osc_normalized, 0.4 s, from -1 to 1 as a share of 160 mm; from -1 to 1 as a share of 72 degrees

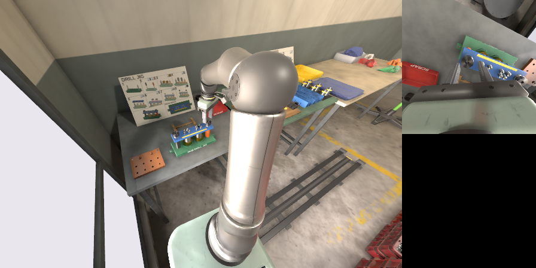R 499 -115 154, 0 0 -100, -54 84 0, 43. Base. Head -22 46. Camera 7 120 599, 64 -26 -72, -37 -93 0

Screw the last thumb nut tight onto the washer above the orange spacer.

[-0.043, 0.303, 0.374, 0.001, 0.001, 0.031, -0.82, 0.000, 0.000, 0.000, 0.000, 0.000]
